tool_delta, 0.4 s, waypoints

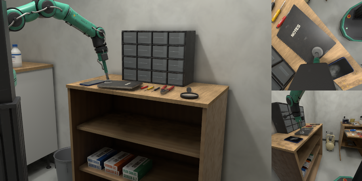R -149 295 1466, 21 98 -6, -91 17 -38, 0. Camera 1170, 0 22 97, 100 0 0

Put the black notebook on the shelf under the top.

R555538473517494494500
